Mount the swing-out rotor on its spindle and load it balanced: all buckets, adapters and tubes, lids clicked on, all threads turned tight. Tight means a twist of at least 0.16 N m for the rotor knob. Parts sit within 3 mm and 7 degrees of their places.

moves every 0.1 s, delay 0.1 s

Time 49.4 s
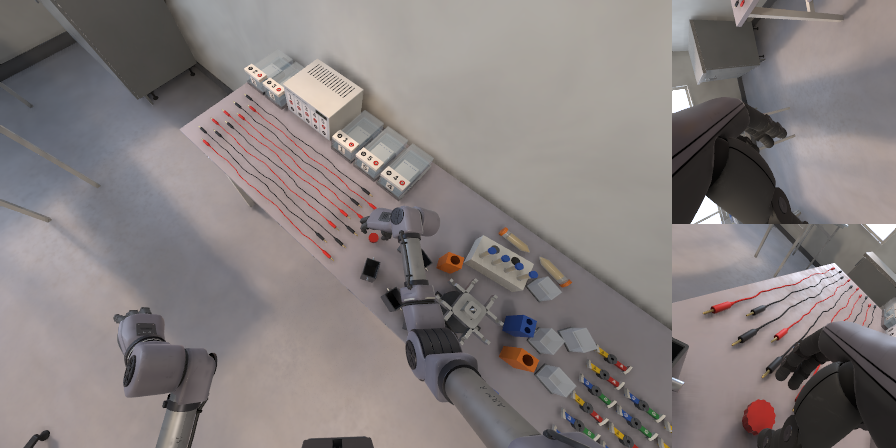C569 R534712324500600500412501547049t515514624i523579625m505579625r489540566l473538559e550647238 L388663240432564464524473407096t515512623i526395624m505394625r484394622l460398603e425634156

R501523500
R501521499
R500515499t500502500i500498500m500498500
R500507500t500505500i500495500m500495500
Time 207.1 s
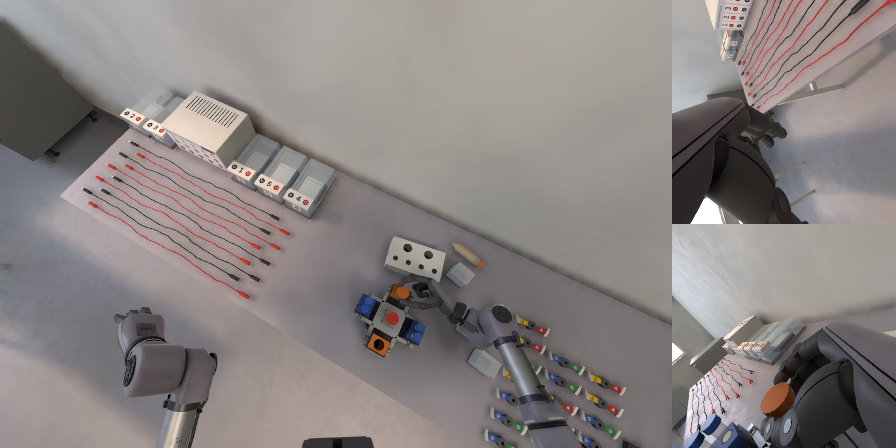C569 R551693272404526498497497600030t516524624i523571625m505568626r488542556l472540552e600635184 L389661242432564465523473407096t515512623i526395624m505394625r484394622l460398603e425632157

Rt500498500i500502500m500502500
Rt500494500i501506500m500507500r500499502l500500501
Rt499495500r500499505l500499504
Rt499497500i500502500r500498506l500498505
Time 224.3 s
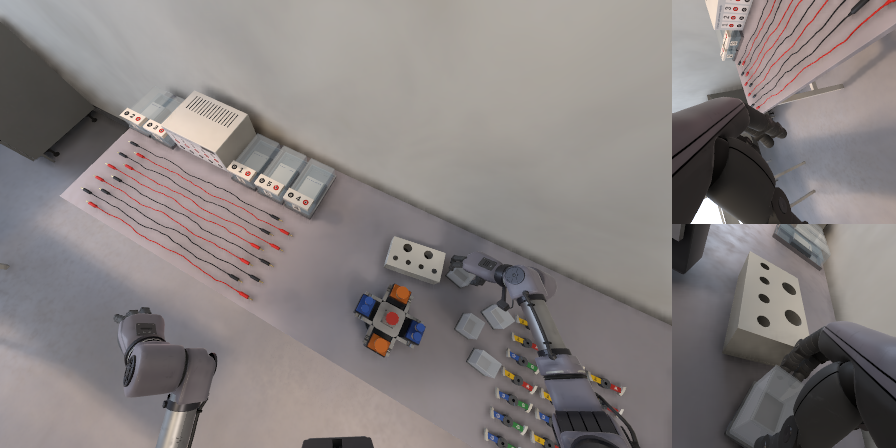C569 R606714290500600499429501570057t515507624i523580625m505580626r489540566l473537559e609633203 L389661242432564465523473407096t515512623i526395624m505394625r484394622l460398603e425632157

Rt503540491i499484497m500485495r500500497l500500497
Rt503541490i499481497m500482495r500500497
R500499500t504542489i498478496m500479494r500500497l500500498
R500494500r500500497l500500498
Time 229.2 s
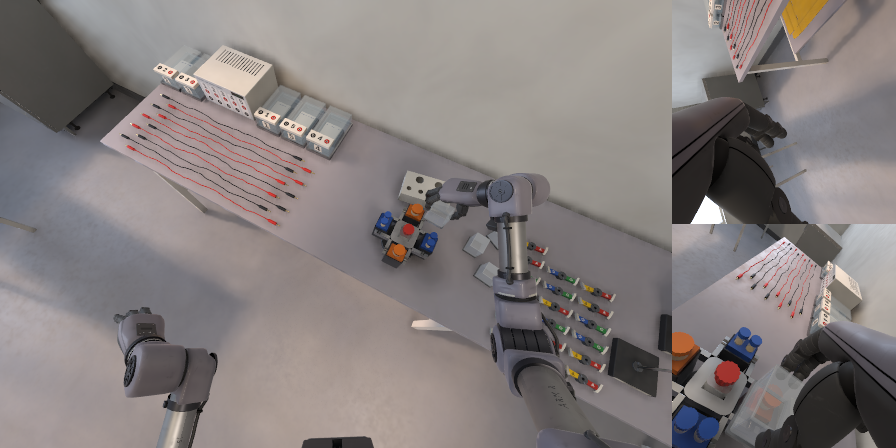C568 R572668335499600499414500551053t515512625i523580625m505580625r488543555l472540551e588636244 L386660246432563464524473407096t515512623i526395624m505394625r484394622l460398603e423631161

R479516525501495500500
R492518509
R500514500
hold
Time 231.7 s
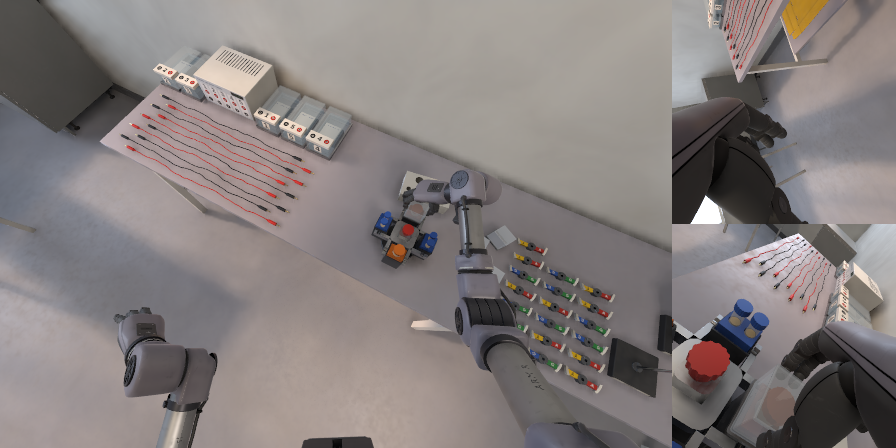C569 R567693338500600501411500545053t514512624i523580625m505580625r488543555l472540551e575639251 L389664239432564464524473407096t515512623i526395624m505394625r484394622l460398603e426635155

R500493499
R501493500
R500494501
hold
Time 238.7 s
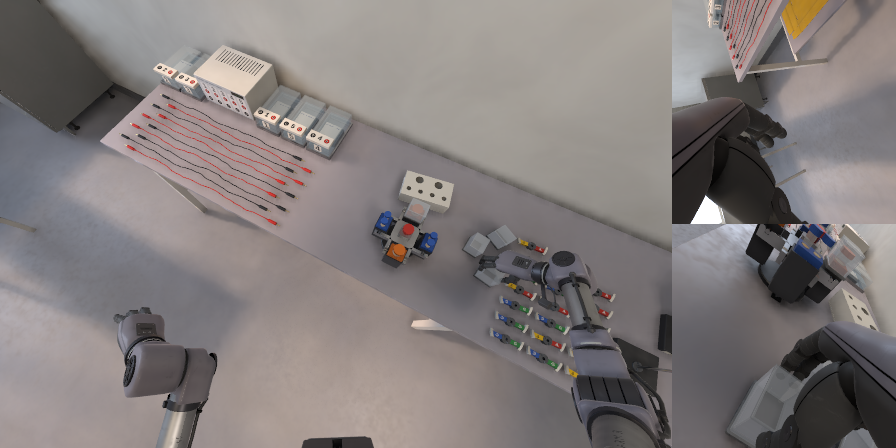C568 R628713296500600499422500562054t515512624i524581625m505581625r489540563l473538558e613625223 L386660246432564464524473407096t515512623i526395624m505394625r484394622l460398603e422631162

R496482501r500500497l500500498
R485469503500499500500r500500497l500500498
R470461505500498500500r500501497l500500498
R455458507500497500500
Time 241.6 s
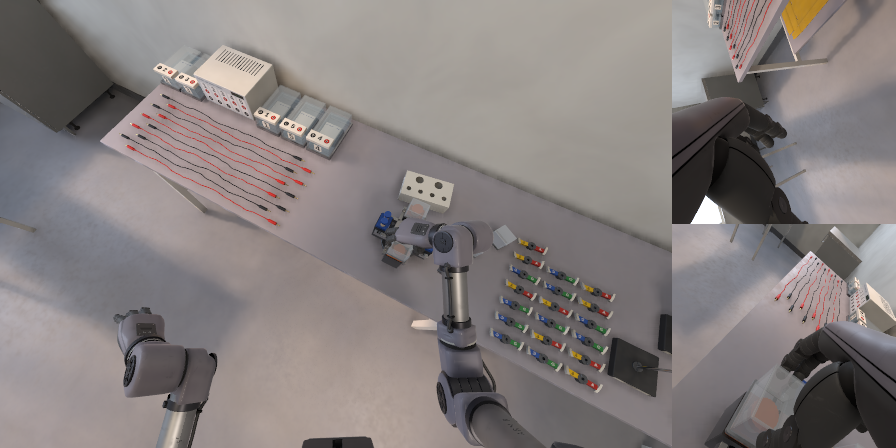C568 R547682309500600500411500547053t515512624i524581625m505581625r488543555l472540551e562648222 L386660246432564464524473407096t515512623i526395624m505394625r484394622l460398603e422631162

R500516500
R500512499
R500510499
R500509499
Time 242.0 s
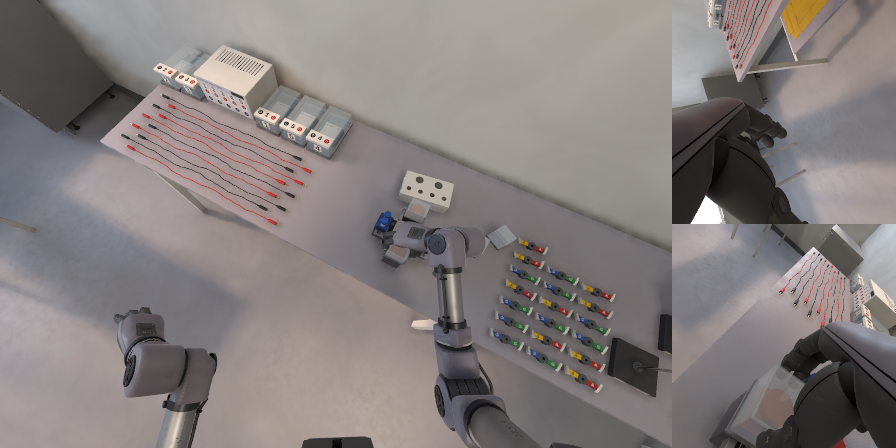C568 R547689309501600501411500546053t515512624i524581625m505581625r488543555l472540551e561649221 L386660246432564464524473407096t515512623i526395624m505394625r484394622l460398603e422631162

R500509498
R500511497
R500511496
R500510496
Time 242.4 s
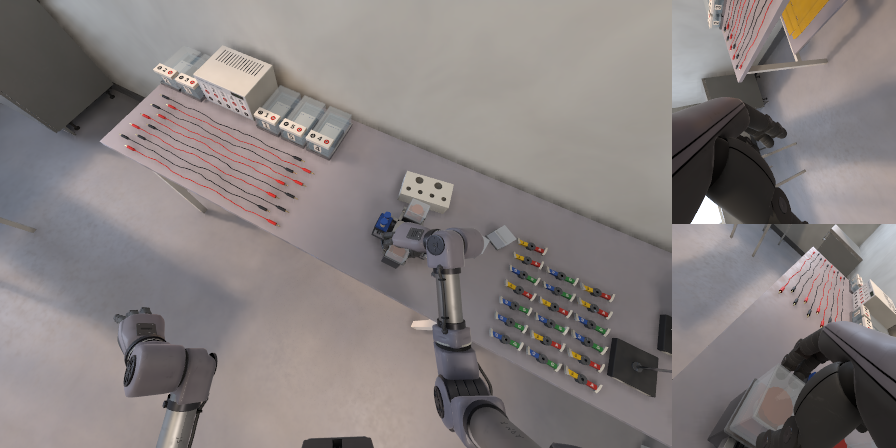C569 R549693304501600502411500546053t515512624i524581625m505580625r488543555l472540551e564653215 L389664239432564464524473407096t515512623i526395624m505394625r484394622l460398603e426635155

R500503498
R500497499
R500493500
R501491500
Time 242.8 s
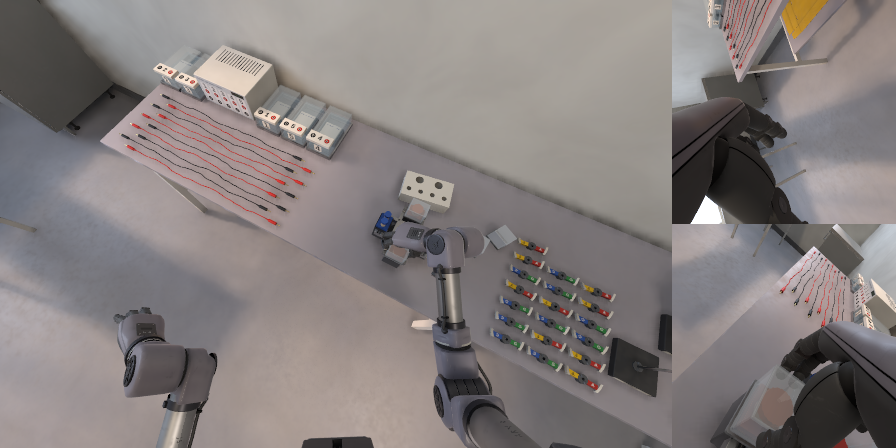C568 R546689309501600501411501546053t515512624i524581625m505580625r488543555l472540551e561649221 L386660246432564464524473407096t515512623i526395624m505394625r484394622l460398603e422631162

hold
R500496501
hold
hold
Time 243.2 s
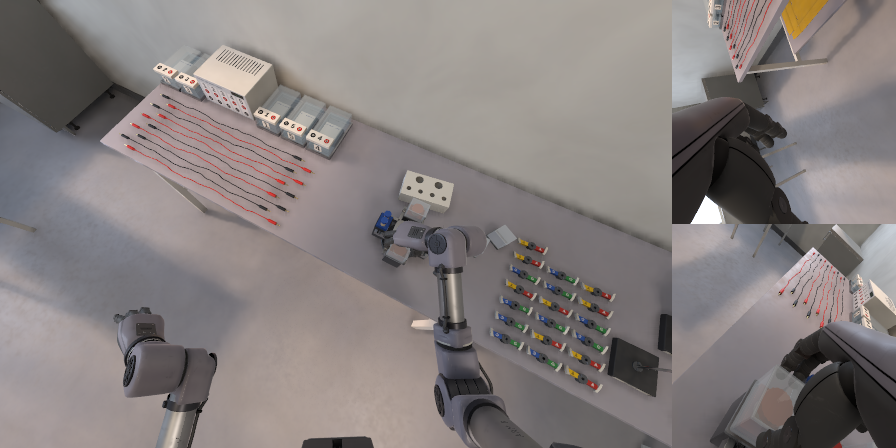C568 R546687309501600501411500546053t515512624i524581625m505580625r488543555l472540551e561649221 L386660246432564464524473407096t515512623i526395624m505394625r484394622l460398603e422631162

hold
R500500500
R500503500
R500507500t502532493i499484498m500484496
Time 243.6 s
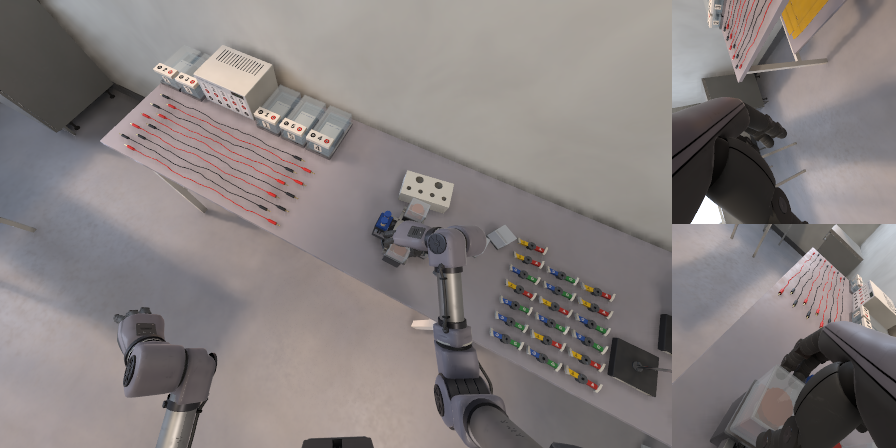C568 R546687309501600501411500547053t515512624i524581625m505580625r488543555l472540551e561649221 L386660246432564464524473407096t515512623i526395624m505394625r484394622l460398603e422631162

R500505500t501511499i500495500m500494499
Rt500499500i500501500m500500501
R500500500m500501500
Ri500501500
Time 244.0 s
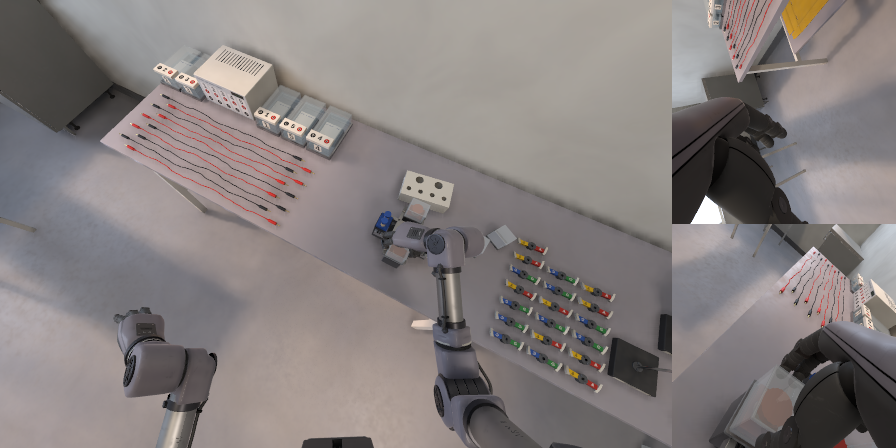C568 R546689309501600501411500546057t515510624i524582625m505582626r488543555l472540551e561649221 L386660246432564464524473407096t515512623i526395624m505394625r484394622l460398603e422631162

Rt500501500m500501499
Rt500498500i500503500m500503500
Rt500494500i501507500m500507500r500499503l500499502
Rt500493500i501507500m500507500r500497506l500498505
Rt500497500i500504500m500503500r500498507l501498505
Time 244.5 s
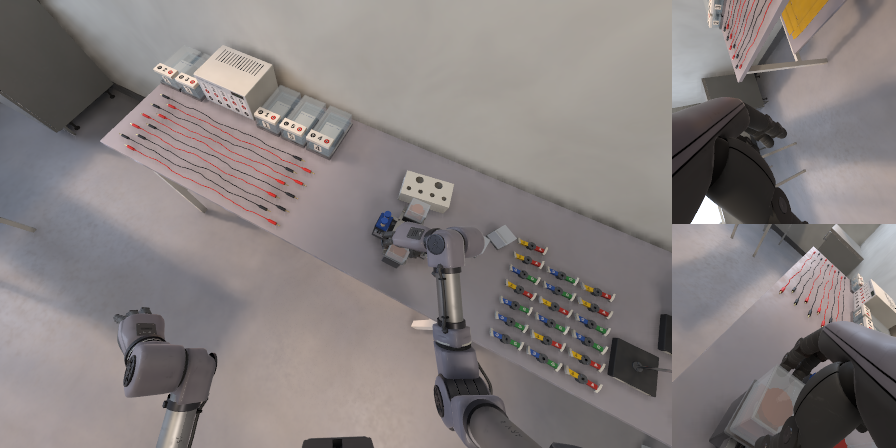C568 R546689309501600501411500547064t515507624i524586625m505586625r488543556l472540551e561649221 L386660246432564464524473407096t515512623i526395624m505394625r484394622l460398603e422631162

R500499500t500501500i500499500r500499506l500499505
R501492500500501500500m500498500r500500504l500500504
R503482501500502500500t500498500i500502500m500502500r500499503
R511469502500507500500
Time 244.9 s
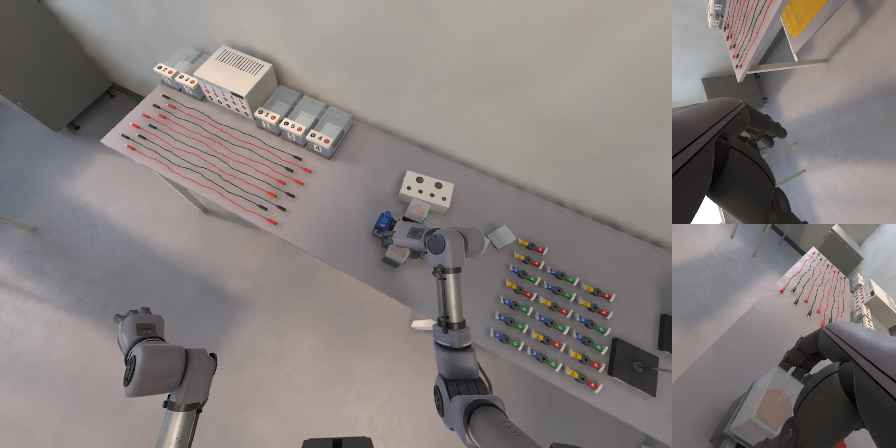C568 R546688309501600501412500547069t515505624i524588625m505589625r489541564l473538558e561649221 L386660246432564464524473407096t515512623i526395624m505394625r484394622l460398603e422631162

R522462504500514501500t500498500r500500501
R539475506500525501500
R553494508499534500500
R560509509500539500500
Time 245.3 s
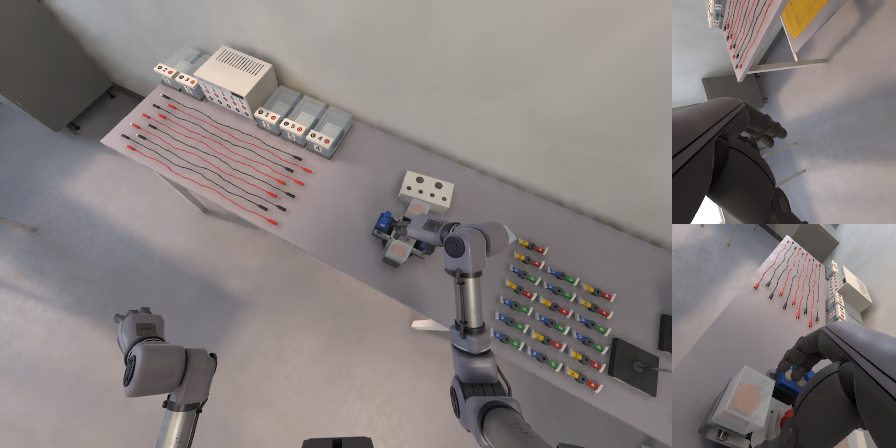C568 R555675311501600501423500564073t515502624i525591625m505591625r489540566l473538559e571647219 L386660246432564464524473407096t515512623i526395624m505394625r484394622l460398603e422631161

R561515511501540500500
R562518510501540500500
R563519510500541500500
R562519510500541500500
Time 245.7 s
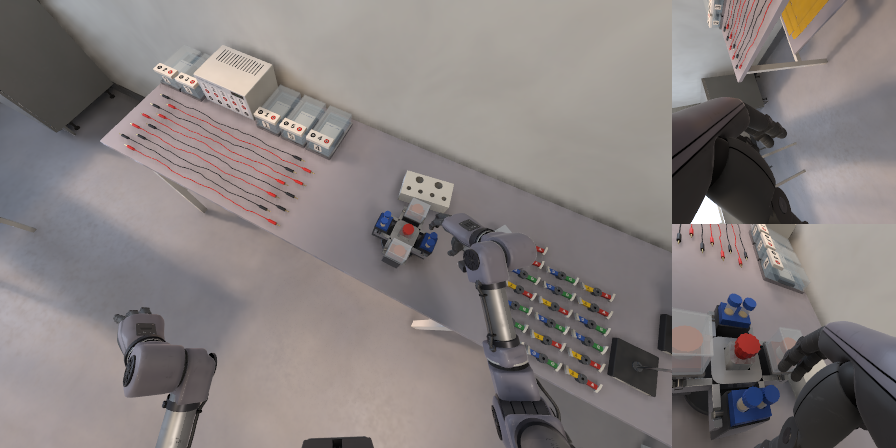C568 R580680315501600500468500595073t515502624i525591625m505591625r489540566l473538559e587643212 L386660246432564464524473407096t515512623i526395624m505394625r484394622l460398603e422631162

R562519511501541500500
R561518510501540499500
R561520510500539499500
R551526509500533499500
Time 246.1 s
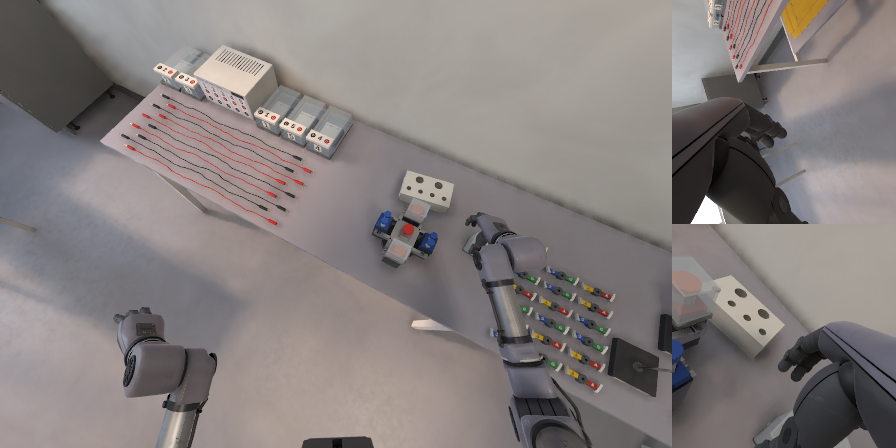C568 R605687319499600500525500597073t515502624i525591625m505591625r489540566l473538559e593640214 L386660246432564464524473407096t515512623i526395624m505394625r484394622l460398603e422631162

R540533506500526499500
R521532502500515499500
R508525501500507499500
R501515500
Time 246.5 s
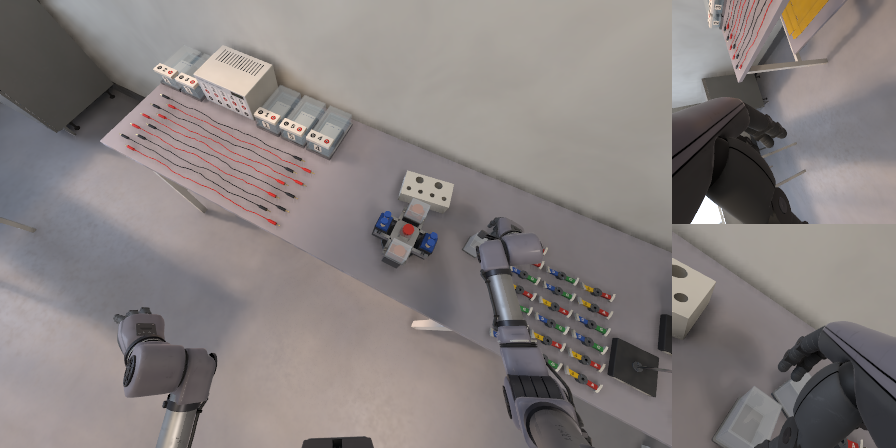C569 R625702316499600500557500582073t515502624i525591625m505591625r489540566l473538559e594645216 L389664239432564464524473407096t515512623i526395624m505394625r484394622l460398603e426635155

hold
hold
R500500500
R500501500
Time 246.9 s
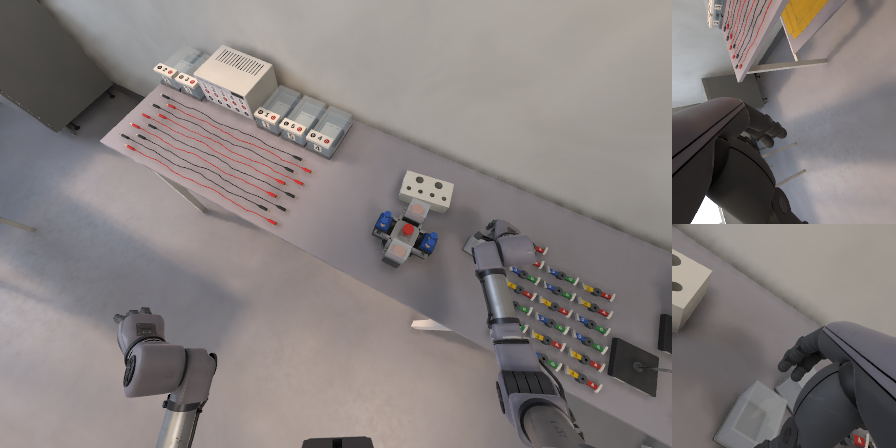C568 R622702322500600500560500580073t515502624i525591625m505591625r489540566l473538559e589641223 L386660246432564464524473407096t515512623i526395624m505394625r484394622l460398603e422631162

R500505500
R500511500
R500519500
R500524500
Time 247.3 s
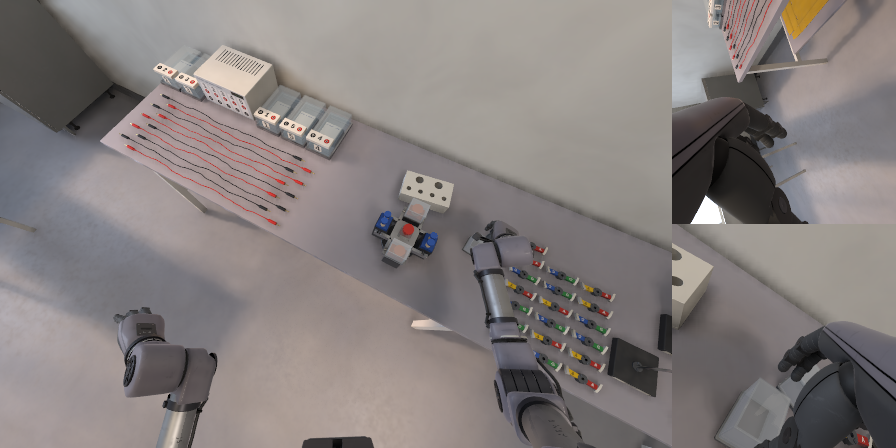C568 R622705322500600500560500580073t515502624i525591625m505591625r489540566l473538559e588642224 L386660246432564464524473407096t515512623i526395624m505394625r484394622l460398603e422631162

R500522500500499499500
R500516500t500502500i500498500m500498500
R499508500t500505500i500495500m500495500
R500503500
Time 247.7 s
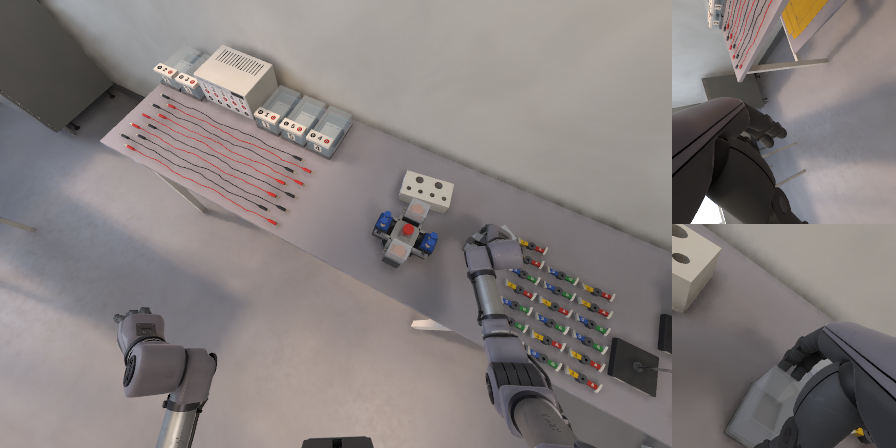C568 R622713322501600500559500581071t515503624i524590625m505590625r489540566l473538559e585643226 L386660246432564464524473407096t515512623i526395624m505394625r484394622l460398603e422631162

Rt500505500i500495500m500495500
Rt500505500i500495500m500495500
Ri500495500m500495500
Rt500504500i500495500m500495500
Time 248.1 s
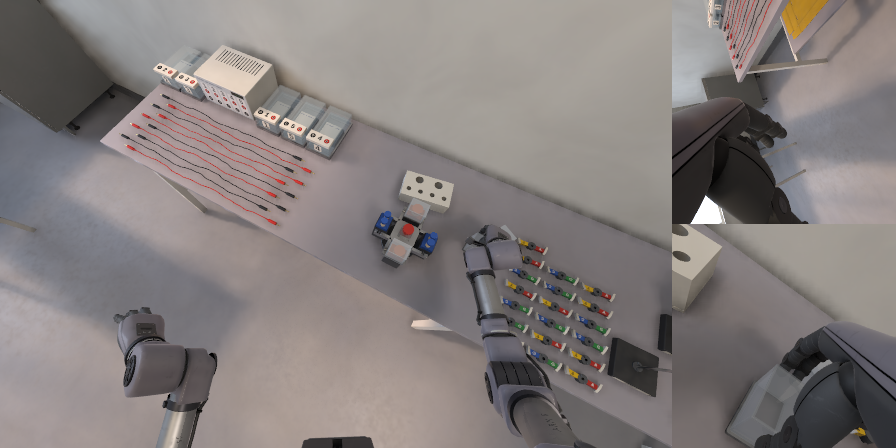C568 R622713322501600500559499581059t515509624i524584625m505583625r489540566l473538559e585643227 L386660246432564464524473407096t515512623i526395624m505394625r484394622l460398603e422631162

Rt501500500i500499500m500499500
Rt501515499i500494500m500494499r500500499l500500499
Rt502531495i499487499m500487497r500500497l500500497
R500499500t503541490i498480497m500481495
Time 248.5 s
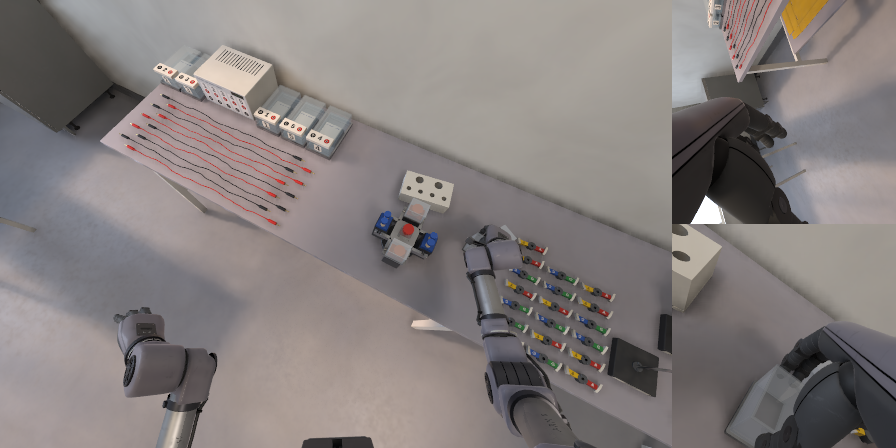C568 R622713322501600500559499581055t515511624i524582626m505582625r489540565l473538559e585643227 L386660246432564464524473407096t515512623i526395624m505394625r484394622l460398603e422631162

R499493500r500500497l500500498
R497485500t504540489i498477496m500478494r500500497l500500498
R487474499500499500500l500500498
R476465498500498500500r500500497l500500498
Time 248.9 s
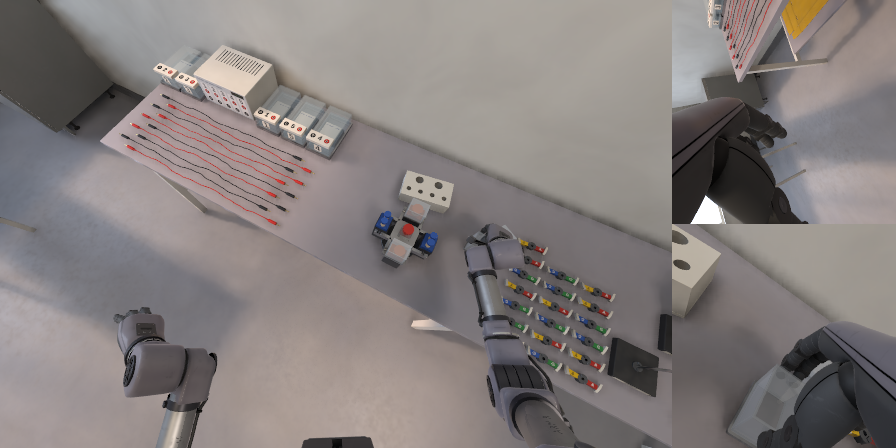C568 R621709322501600500559499581053t514513625i524581626m505581625r489540561l473538555e585643225 L386660246432564464524473407096t515512623i526395624m505394625r484394622l460398603e422631162

R464460497500497500500
R459457497499497500500t504541488i498478496r500501497l500501498
R456456497499497501500
R455456497500496501500
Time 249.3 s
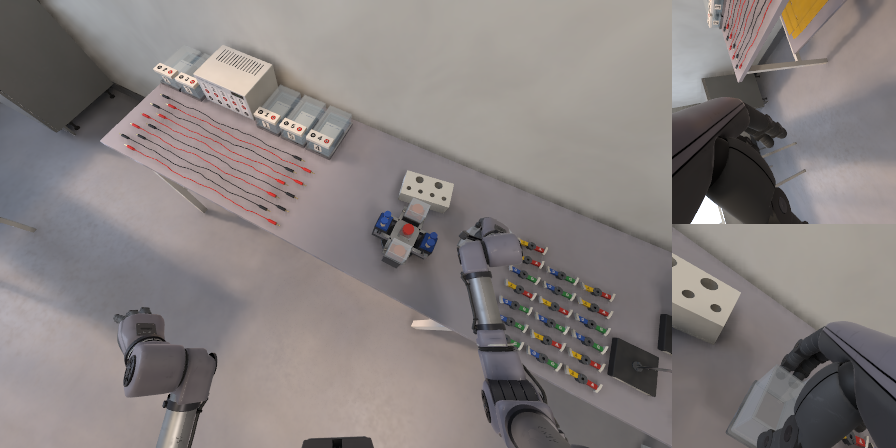C568 R607692321501600500556499583053t514513625i524581626m505581625r488541558l473539553e582644219 L386660246432564464524473407096t515512623i526395624m505394625r484394622l460398603e422631162

R456456496500496501500t505541488r500501499l500501498
R456456497499496501500
R456457498499496500500
R455462497499496500500r500501499
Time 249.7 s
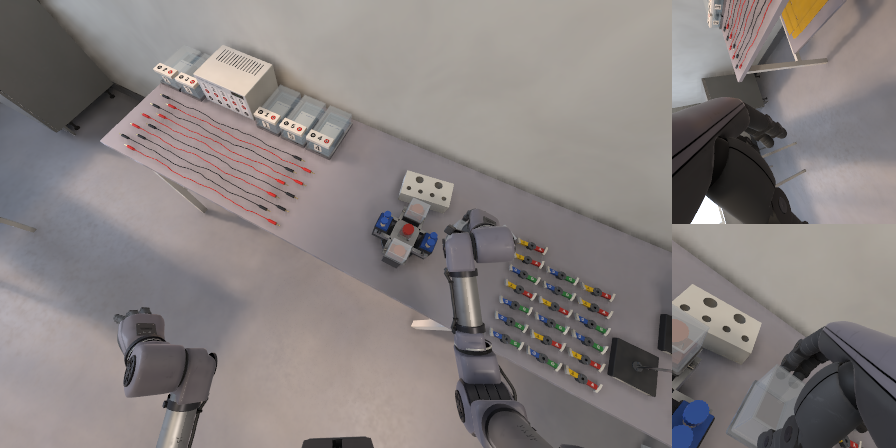C568 R589674319501600500551499586053t514513625i524581626m505581625r488542557l472540551e571647219 L386660246432564464524473407096t515512623i526395624m505394625r484394622l460398603e423631162

R459484497
R468510498500498501500
R482521498500498500500
R493519499
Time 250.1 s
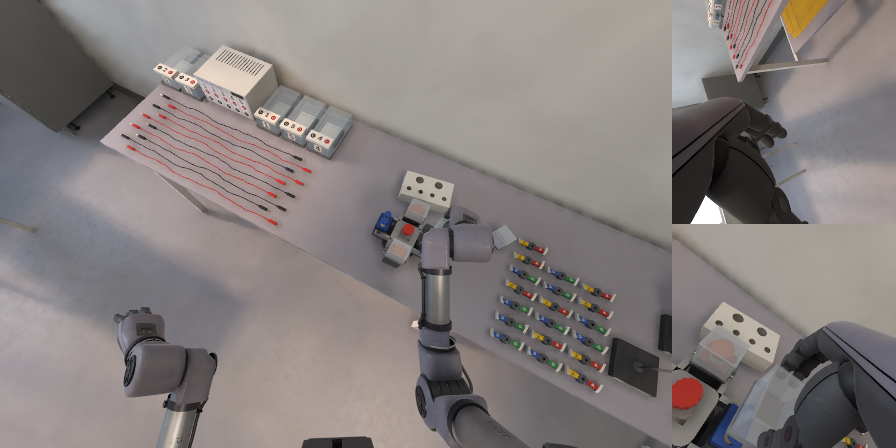C568 R574670318500600500548500588053t514513625i524581626m505581625r488543556l472540551e552649221 L386660246432564464524473407096t515512623i526395624m505394625r484394622l460398603e423631162

R499511500
R500504501500500501500
hold
hold
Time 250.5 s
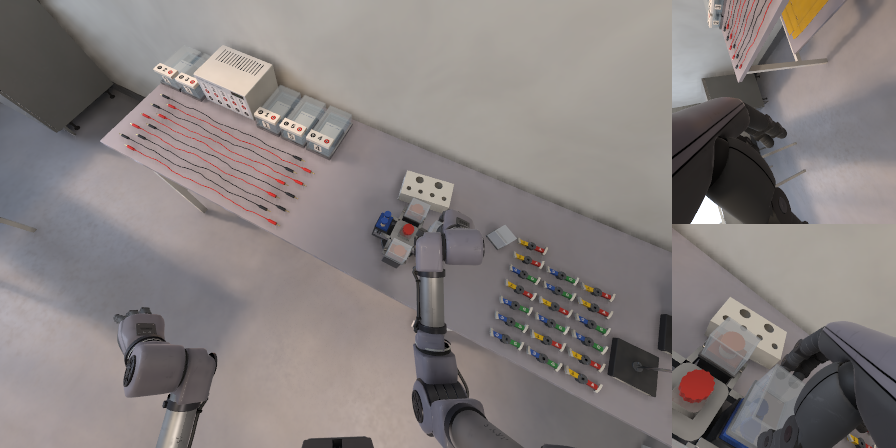C568 R573674318500600500548500588053t514513625i524581626m505581625r488543556l472540551e550649219 L386660246432564464524473407096t515512623i526395624m505394625r484394622l460398603e422631162

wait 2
R500507500500500499500
R500515500
R499525499
R500529500
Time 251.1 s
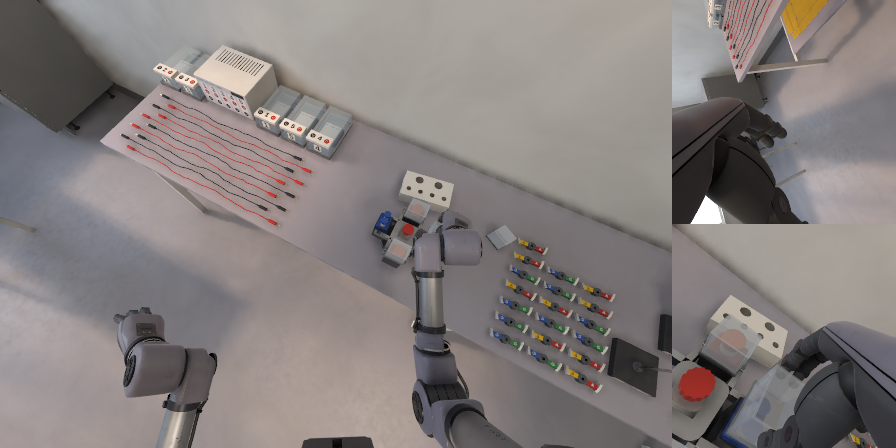C569 R576681312501600500547500588053t514513625i524581626m505581625r488543556l472540551e553653213 L389664239432564464524473407096t515512623i526395624m505394625r484394622l460398603e426635155

R500525500t506541488l500501500
R500518500501500500500
R500513499
R500512498
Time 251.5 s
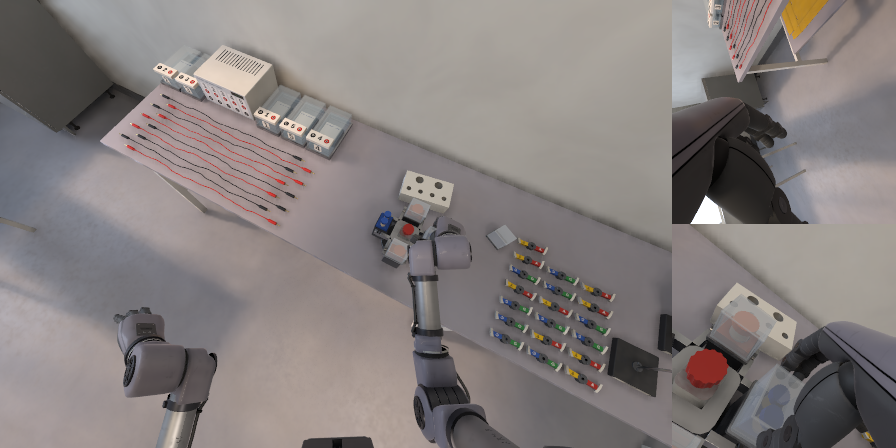C568 R573687318501600500547499588053t515513625i524581626m505581625r488543556l472540551e550649216 L386660246432564464524473407096t515512623i526395624m505394625r484394622l460398603e422631162

R500510498
R499511497
R499511496
R499509496t504541488i498479496
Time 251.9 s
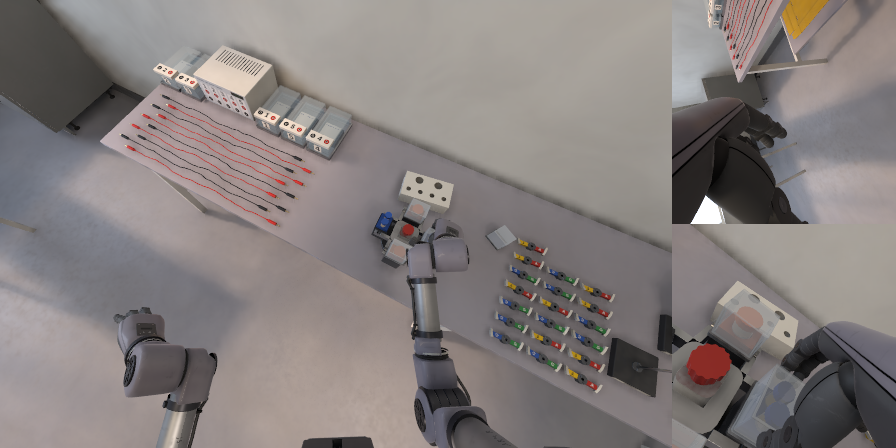C569 R576693312501600501547498588053t515512624i524581625m505581625r488543556l472541551e554653209 L389664239432564464524473407096t515512623i526395624m505394625r484394622l460398603e426635155

R499503497
R499497499
R499494500
R499492500
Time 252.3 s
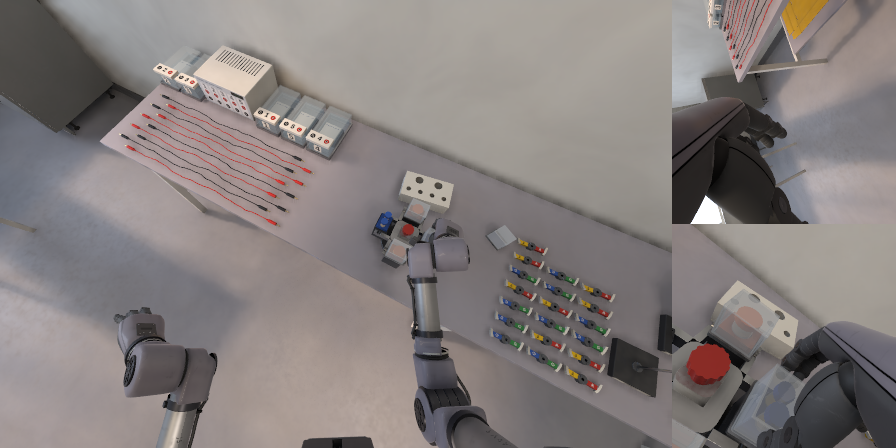C569 R576693312501600501547499588053t514512624i524581625m505581625r488543556l472541551e554653210 L389664239432564464524473407096t515512623i526395624m505394625r484394622l460398603e426635155

R500492501
hold
hold
hold
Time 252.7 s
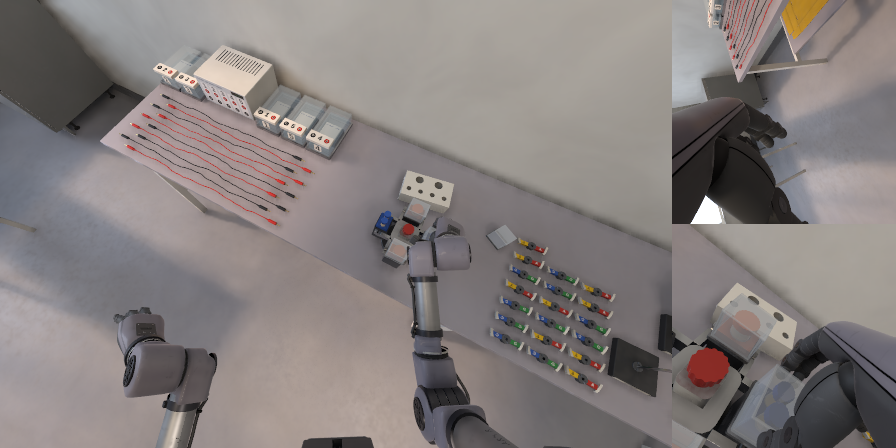C568 R573687318501600500548499588053t514512624i524581625m505581625r488543556l472541551e550649216 L386660246432564464524473407096t515512623i526395624m505394625r484394622l460398603e422631162

hold
R501503500
R501506500t503532493i499484498m500484496
R500505499t501511499i500494500m500494499
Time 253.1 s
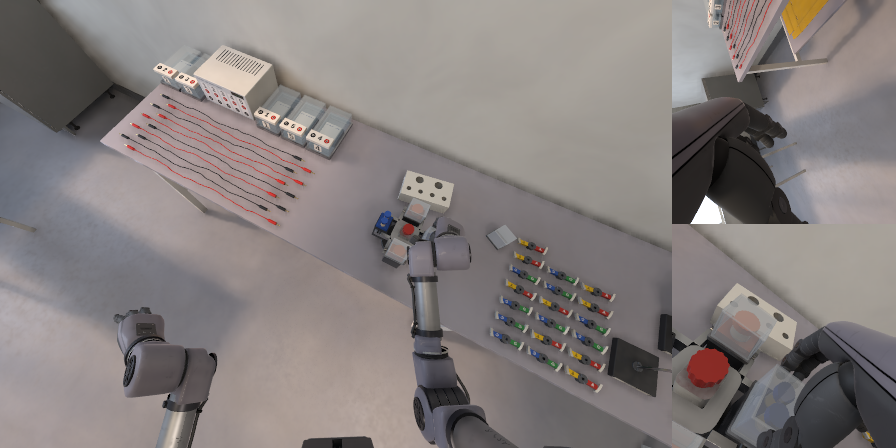C568 R573687318501600501548499588053t514512624i524581625m505581625r488543556l472541551e550649216 L386660246432564464524473407096t515512623i526395624m505394625r484394622l460398603e422631162

Rt500499500i500501500m500501500
R500500500
Ri500501500
Rt500500499m500501500
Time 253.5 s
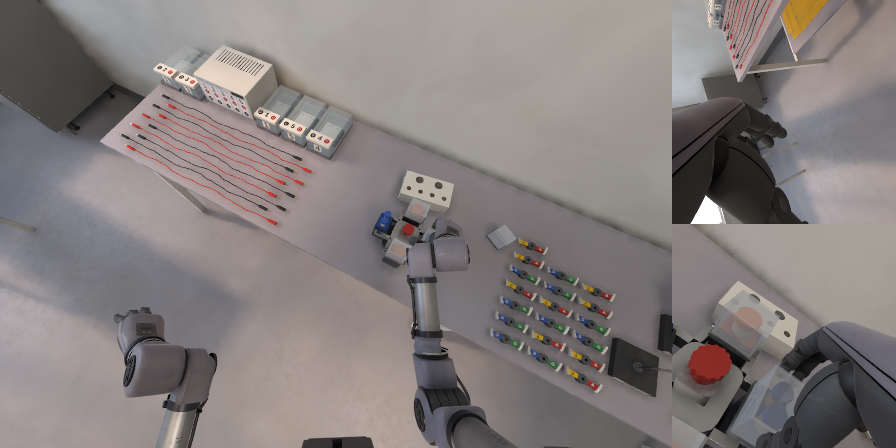C568 R573689318501600501548499588058t514510624i524583626m505583625r488543556l472541551e550649216 L386660246432564464524473407096t515512623i526395624m505394625r484394622l460398603e422631162

Rt500498500i500503500m500503500
Rt501494500i501506500m500507500r500499503l500499502
Rt501493500i501507500r500499505l501498505
Rt501497500i500504500m500503500r500499505l501498506
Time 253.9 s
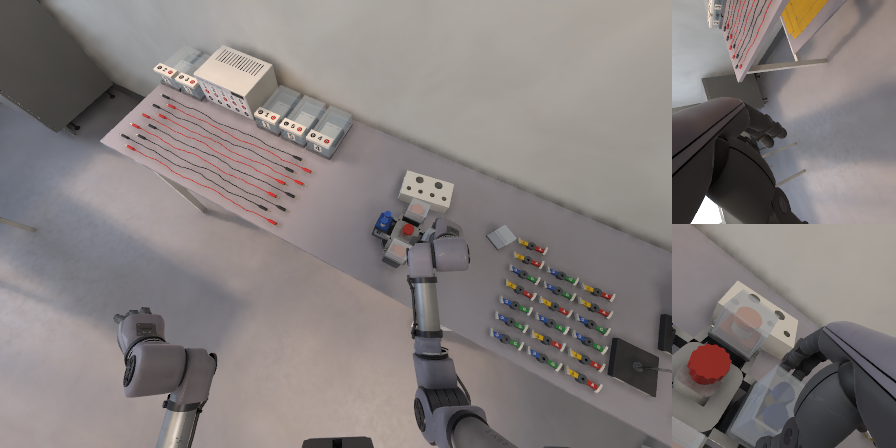C568 R573689318501600501548499588064t514507624i524586626m505586625r488543556l472540551e550649216 L386660246432564464524473407096t515512623i526395624m505394625r484394622l460398603e422631162

R500499500t500501500i500500499r500499505l500498505
R500492500i500498500m500499500r500499505l500499503
R503484501500501500500r500499504l500500502
R517478503500504500500m500499500
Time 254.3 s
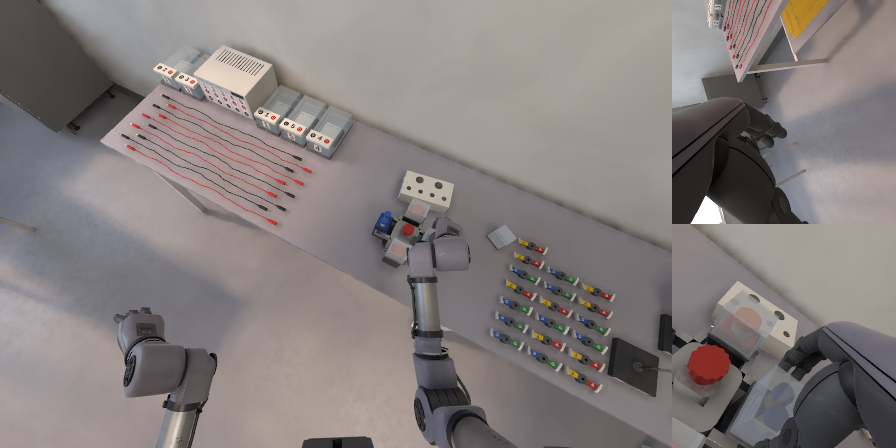C568 R573688318501600501548499588069t515505624i524589625m505589625r489541563l473538558e550649216 L386660246432564464524473407096t515512623i526395624m505394625r484394622l460398603e422631162

R533477505500508500500t500503500i500499500m500498500l500500501
R548492508500512500500t500505501
R556510509500514500500t501517500i499493500m500492499r500500499l500500499
R562520509499515500500t500501500i500498500m500498500r500500501l500500501
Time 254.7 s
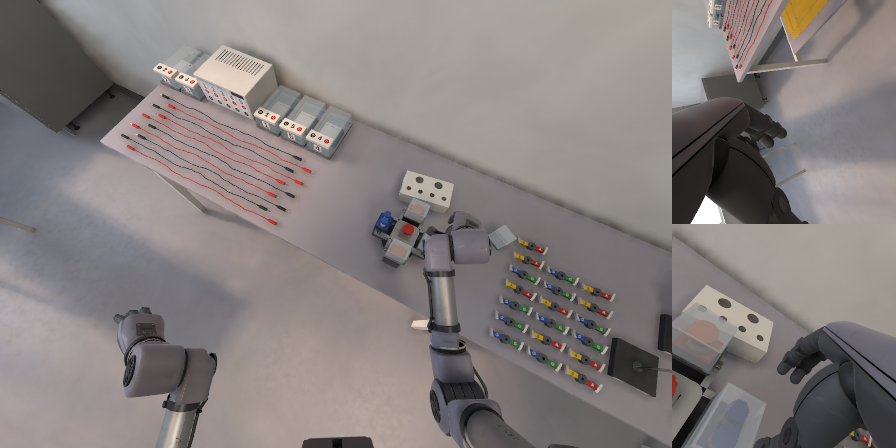C568 R585680320501600501556499583065t515507624i524587626m505587625r489540566l473538559e561649220 L386660246432564464524473407096t515512623i526395624m505394625r484394622l460398603e422631162

R562521510500515500500
R562522510500516500500l500500501
R561522510500516499500
R562522510500515499500
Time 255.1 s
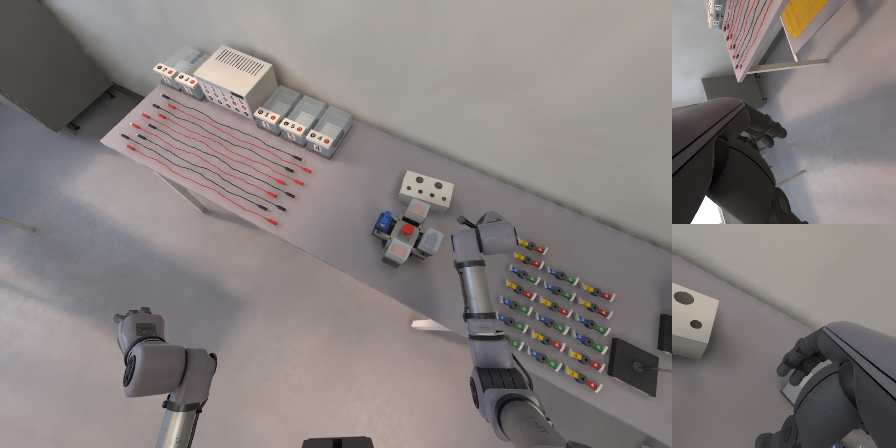C569 R613693318500600500573500569060t515509624i524585626m505585625r489540566l473538560e583648220 L389664239432564464524473407096t515512623i526395624m505394625r484394622l460398603e426635155

R560521509501515500500
R558521508501514500500
R552519508500513499500
R537514507500509499500
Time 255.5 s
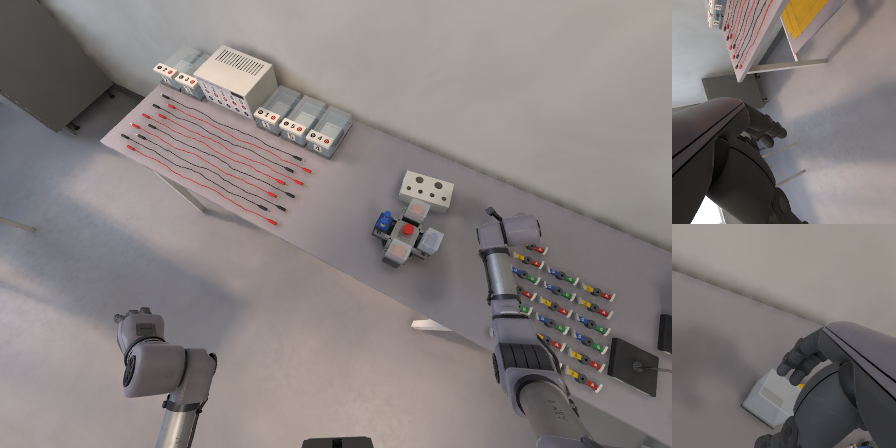C568 R636698327500600500586500551061t515508624i524585626m505585625r489540566l473538560e589638237 L386660246432564464524473407096t515512623i526395624m505394625r484394622l460398603e422631161

R522509505500506499500
R509505501
hold
hold
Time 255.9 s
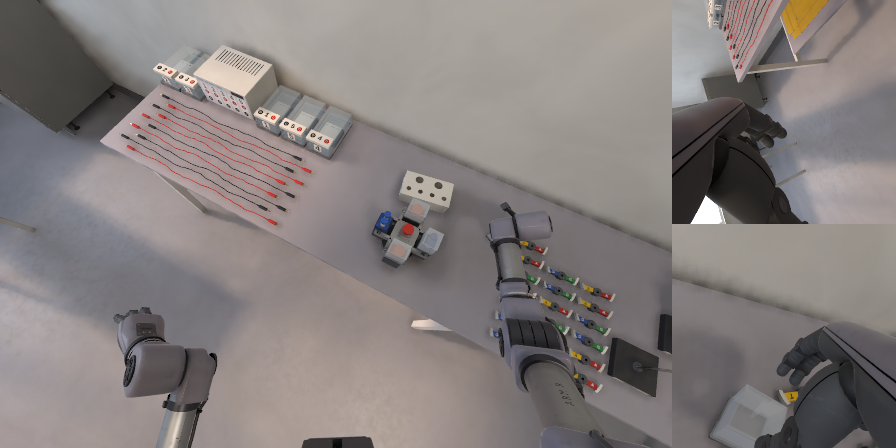C568 R647702329500600500591500542061t515508624i524585626m505585625r489540566l473538560e591634246 L386660246432564464524473407096t515512623i526395624m505394625r484394622l460398603e422631162

R499501500500500500500
hold
R498505501500498500500
R497511501500496500500
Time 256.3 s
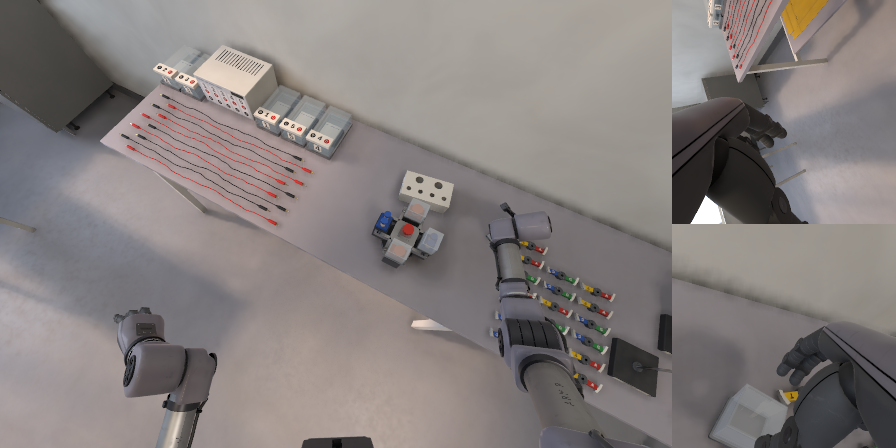C568 R647702329500600500591500542061t515508624i524585626m505585625r489540566l473538560e591634246 L386660246432564464524473407096t515512623i526395624m505394625r484394622l460398603e422631162

R497519500500496500500
R498524500500497500500
R499522500500498500500
R500516500t500503500i500499500m500498500
